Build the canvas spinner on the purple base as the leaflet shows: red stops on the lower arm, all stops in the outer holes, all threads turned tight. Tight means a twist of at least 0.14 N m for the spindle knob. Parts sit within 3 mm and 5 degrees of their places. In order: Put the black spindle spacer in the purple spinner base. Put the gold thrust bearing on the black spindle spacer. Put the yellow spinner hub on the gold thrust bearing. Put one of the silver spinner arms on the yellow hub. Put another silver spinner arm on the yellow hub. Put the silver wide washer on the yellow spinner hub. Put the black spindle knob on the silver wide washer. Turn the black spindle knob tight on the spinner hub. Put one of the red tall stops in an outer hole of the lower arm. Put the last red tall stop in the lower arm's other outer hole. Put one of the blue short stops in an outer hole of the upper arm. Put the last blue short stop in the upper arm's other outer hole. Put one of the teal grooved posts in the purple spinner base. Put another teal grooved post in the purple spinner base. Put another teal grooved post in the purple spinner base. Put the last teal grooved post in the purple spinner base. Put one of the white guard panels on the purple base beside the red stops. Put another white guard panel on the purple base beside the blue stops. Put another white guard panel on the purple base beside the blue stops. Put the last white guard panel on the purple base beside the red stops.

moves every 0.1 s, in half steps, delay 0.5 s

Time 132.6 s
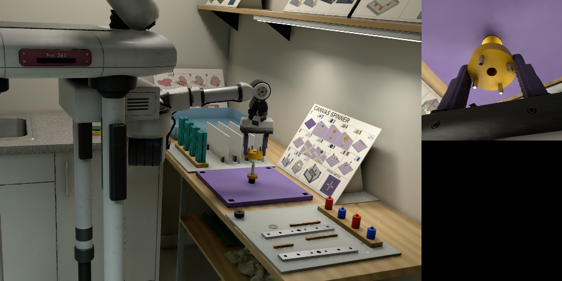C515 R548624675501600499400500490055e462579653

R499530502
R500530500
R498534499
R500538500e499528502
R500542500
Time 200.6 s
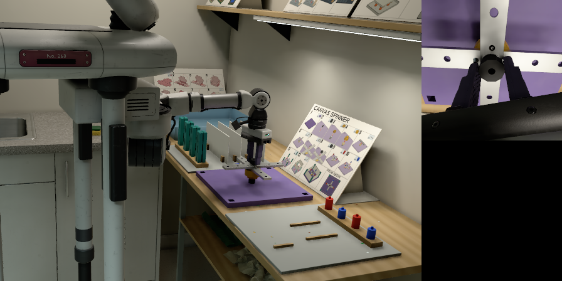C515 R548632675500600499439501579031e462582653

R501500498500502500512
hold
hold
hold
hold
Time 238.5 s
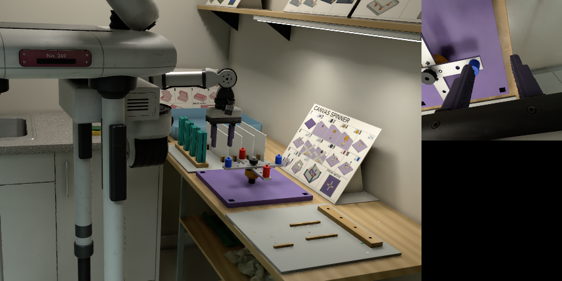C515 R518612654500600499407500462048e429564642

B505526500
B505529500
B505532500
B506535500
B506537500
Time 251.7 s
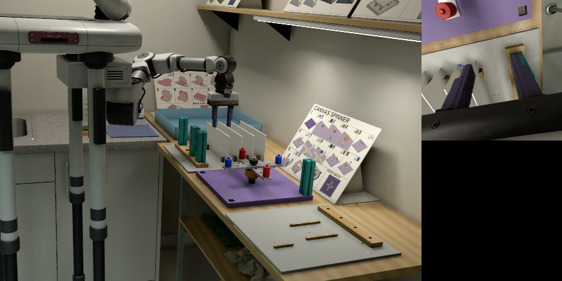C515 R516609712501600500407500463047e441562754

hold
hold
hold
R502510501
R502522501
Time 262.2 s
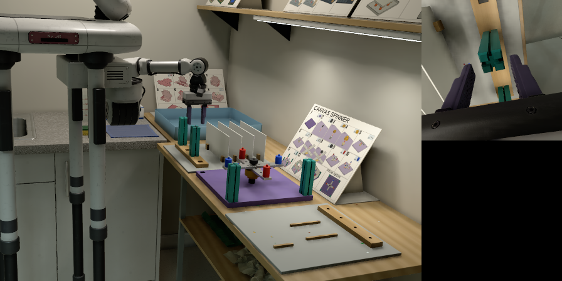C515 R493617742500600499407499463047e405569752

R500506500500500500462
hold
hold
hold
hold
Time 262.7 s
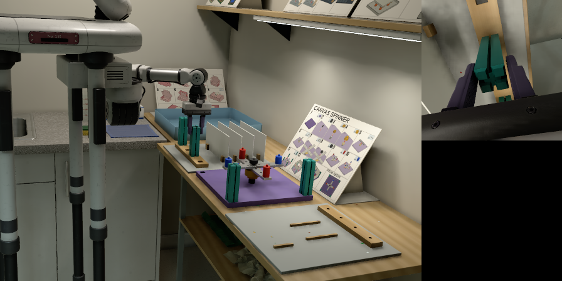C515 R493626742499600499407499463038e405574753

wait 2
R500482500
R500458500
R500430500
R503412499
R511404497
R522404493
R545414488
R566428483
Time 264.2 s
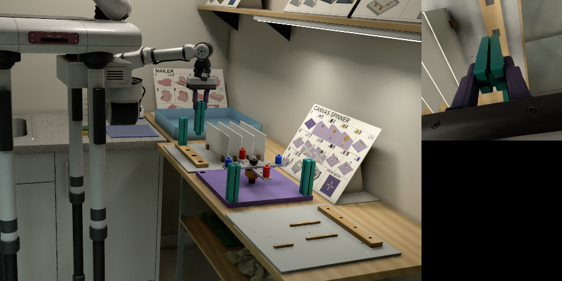C515 R496600741500600499407499463031e412560751

R599504471
R599504471
R601506472
R601512472
R598520473
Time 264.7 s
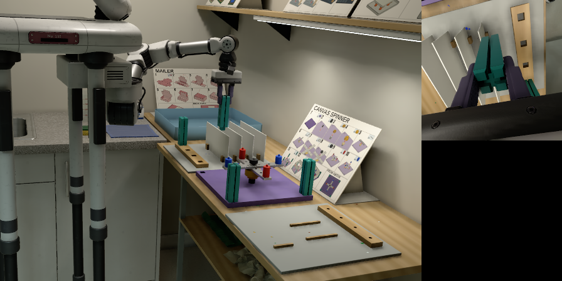C515 R523592734499600499407499464031e438553751

R590538475
R577560479
R555580486
R533588493
R515576497
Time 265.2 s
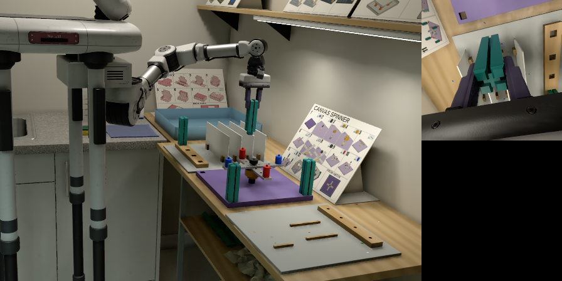C515 R550593726499600499407499464031e465553744

R504552500
R500526500
hold
hold
hold
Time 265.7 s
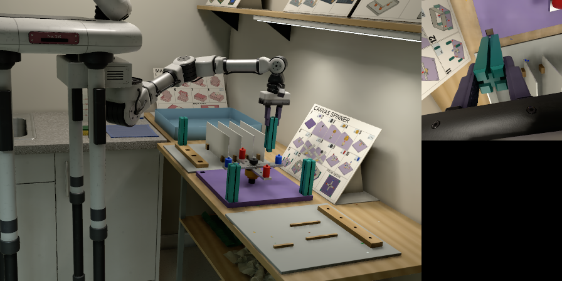C515 R568607721499600499407499463031e481562739

R499526502
R499548502
R499548502
R499532502
R498516499
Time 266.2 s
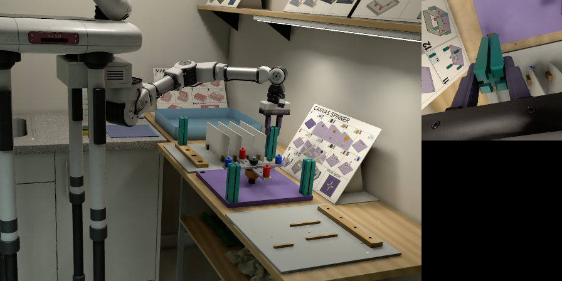C515 R569617721499600499407499463031e482565740

R498508499
R500508500
R500510500
hold
hold
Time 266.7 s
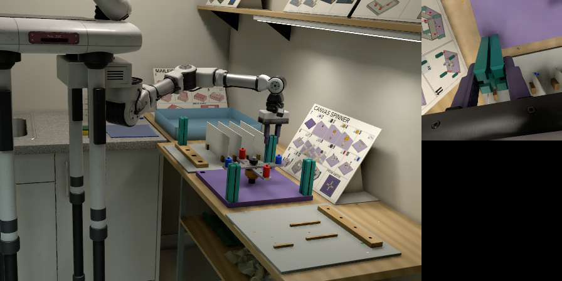C515 R569626721499600499407499463032e482569741

R500502500500500500512
hold
hold
hold
hold
hold
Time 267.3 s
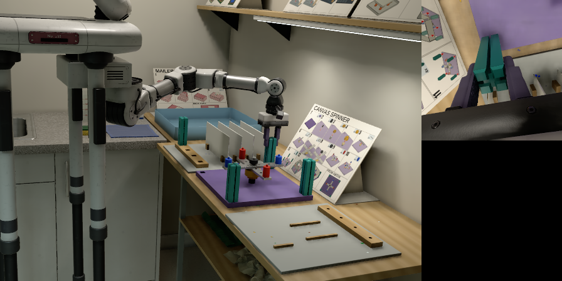C515 R569628721500600499407499463031e481570741

R500498500
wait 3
R500474500
R496446503
R484424509
R468414522500500500504
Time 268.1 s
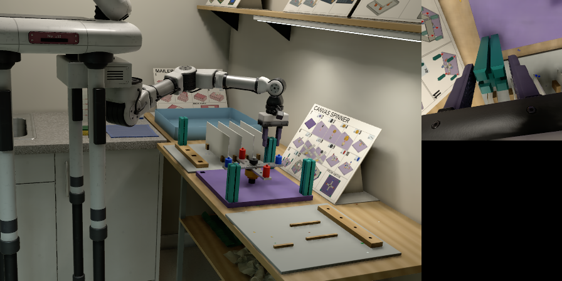C515 R569628721499600499407499463043e481570741

R447426535
R430448547
R418474552
R414492556
R413502558
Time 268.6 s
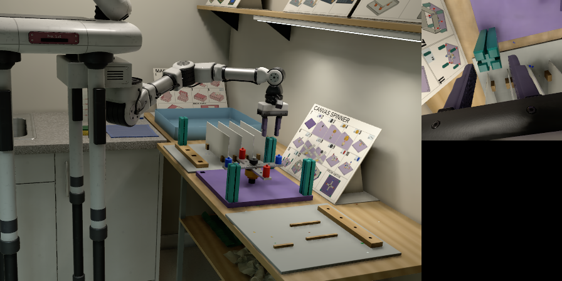C515 R567618722500600499407499463043e480566741

R413504558e406496525
R413506558
R413506558
R413506558
R413504558
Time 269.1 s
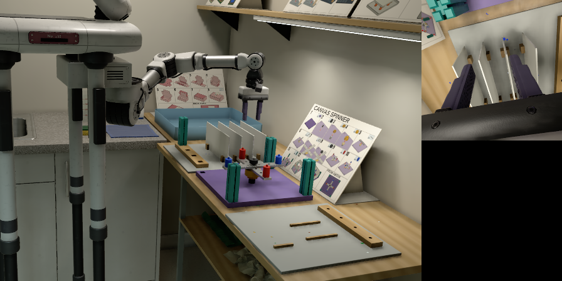C515 R546606736500600500407500464047e461559749

R411504557
R413506558
R413506558
R413506558
R413506558500498500500
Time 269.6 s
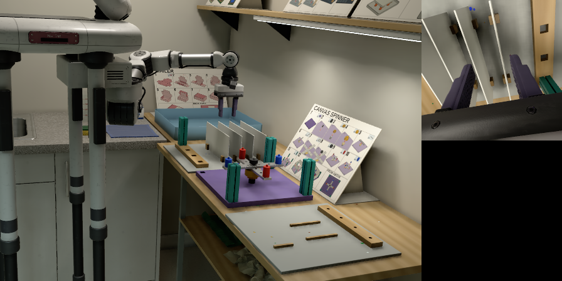C515 R525607750500600499407500464047e436560754

R413504558
R414504556
R421506551
R446518535
R472526519
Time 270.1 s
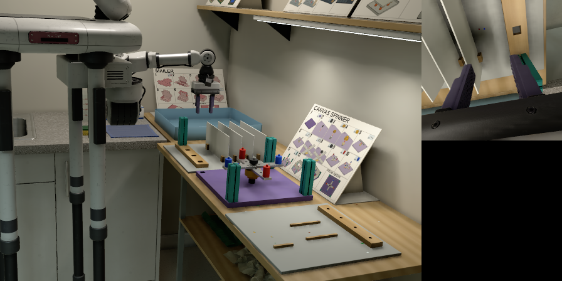C515 R498609767500600499407500464047e413563753

R492520507
hold
hold
hold
R500508500
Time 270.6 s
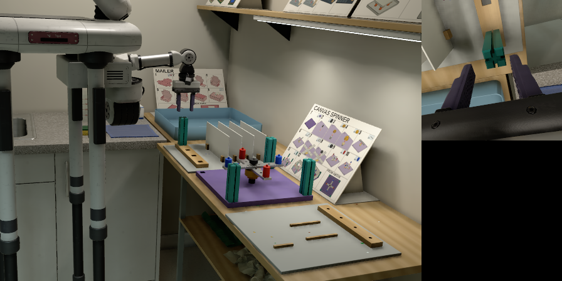C515 R479612779501600499407500463047e397567749

R498520499
R497532501500502500500
R499540502
R500546500
R500544500500500500460
R500530500500500500460
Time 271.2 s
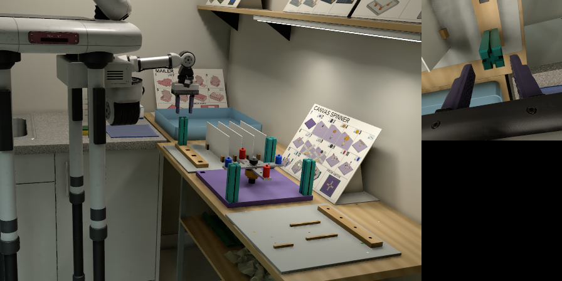C515 R479614780500600499407500463047e396569749

R500516500500500500460
hold
hold
R500500500500500500465
hold
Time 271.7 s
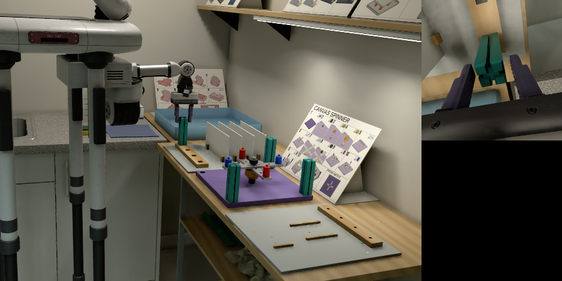C515 R478624780500600499407500464047e394574749

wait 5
R500478500
R501458494
R508458468
R519472438
R526484416
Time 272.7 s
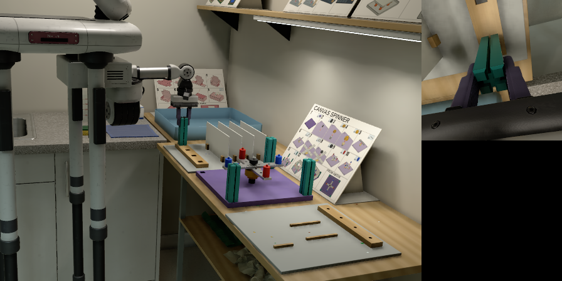C515 R478627780500600499407500464031e394575749

R527490406
R529492402
R530492400
R530492400
R527494401
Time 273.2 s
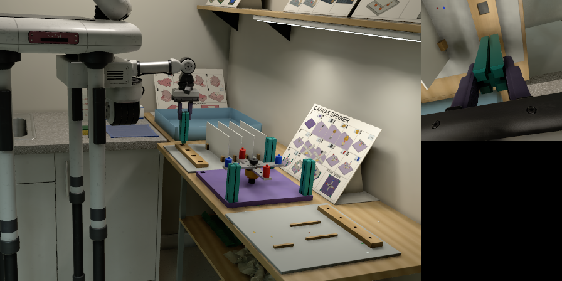C515 R480619773500600500407500464031e395571749

R529494402
R530492400
R529492402
R529494402e559466504
R529494402e568470504
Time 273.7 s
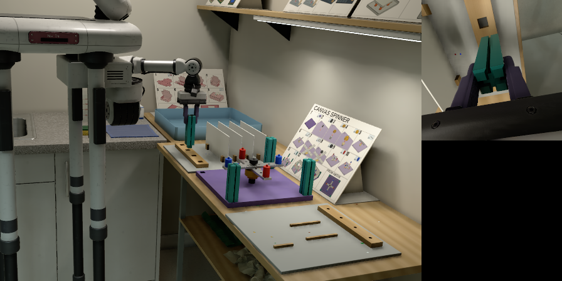C515 R488617747500600500407500464031e399566749

R529492402e581500513
R528492404e587504512
R527496410e588506508
R519510438e570522510
R510522469e540528510
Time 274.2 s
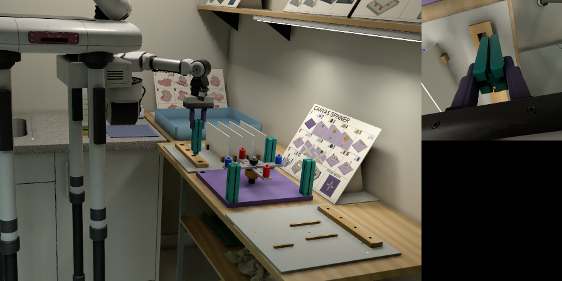C515 R496615720500600500407500464031e412559751

R502516492
hold
R500500500
hold
R500504500
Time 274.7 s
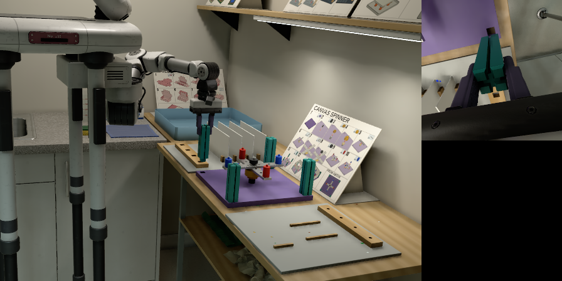C515 R503615697499600500407500464031e434560754

R500526500
R500546500
R500546500
R500532500
R500518500
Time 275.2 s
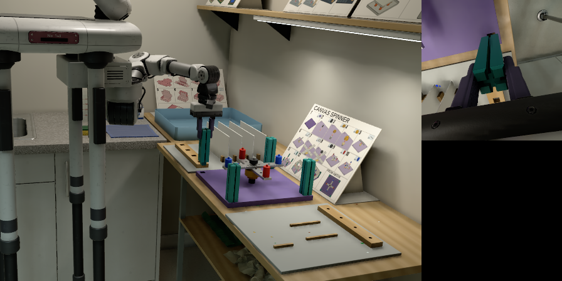C515 R503617696500600500407499464031e436562754

R500508500
R500506500
R500508500
R500506500
hold
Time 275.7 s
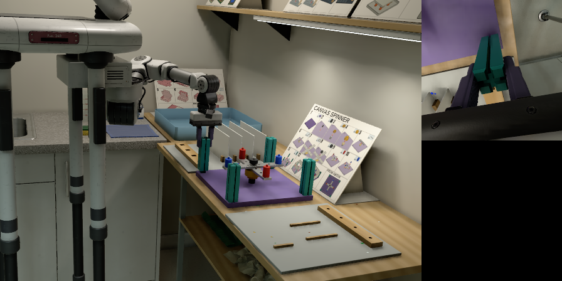C515 R504626696499600500407499464032e437565755

hold
R500502500499500502512
hold
hold
hold
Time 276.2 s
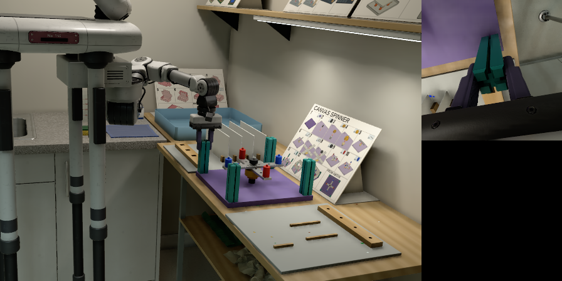C515 R504628696500600500407500464031e437566756

hold
hold
hold
hold
hold
R501470503
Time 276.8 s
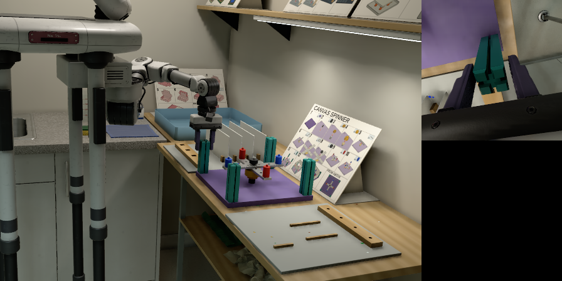C515 R504629696499600499407499464043e437566756

R501440507
R504418522
R509412543500500500492
R515426569
R518448591
R520472603
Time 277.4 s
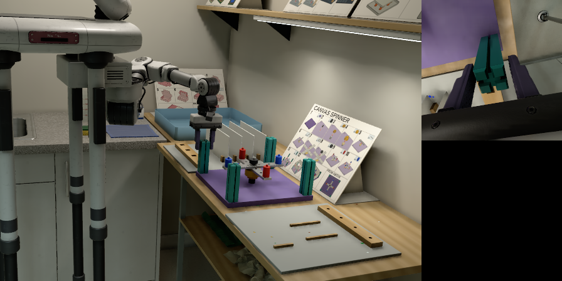C515 R503628696499600499407499464043e437565755

R522490609
R523500611503498499500
R523502611
R522502613
R523502611e501496498
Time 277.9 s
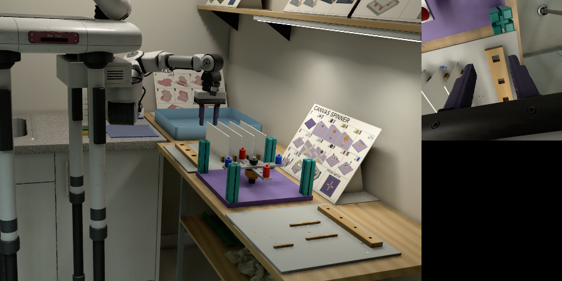C515 R506607707499600499407499464043e430561754

R523502611e506480494
R520502603e513488498
R515514574e512504502
R510526541
R505520516
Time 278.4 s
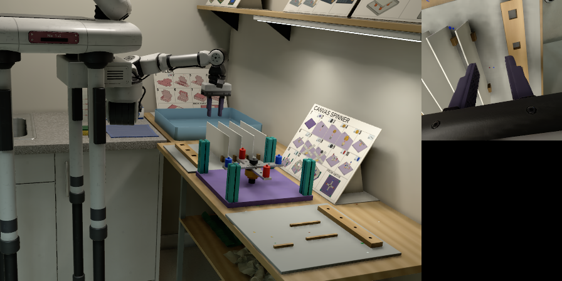C515 R512605740499600499407499463035e426566756

hold
hold
R500528500500500500484
R500554500
R501564498
